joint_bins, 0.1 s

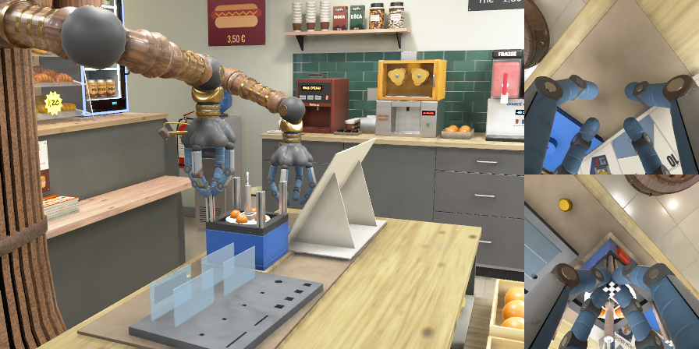R joints 39 83 -103 119 78 -82 7, 557 -95 202, 0 0 -100, 28 96 -1, 10, tips 0 -15 179, 15 -1 178, 0 15 178, -15 0 177. L joints 51 77 -106 86 77 -73 -66, 721 331 87, 0 0 -100, 27 96 -1, 54, tips 0 36 179, 37 0 179, 0 -37 179, -36 0 179. Torso joints 513. Base. Camera 890 -1460 493, -14 97 -18, 99 14 -1

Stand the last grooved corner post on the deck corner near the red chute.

128 128 128 128 128 128 128 0 128 126 129 130 129 130 128 130 130 126 128 130 128 128 128 128 128 128 128 70 128 128 128 128 128 128 128 128 128 128 128 128 128 128 128 128
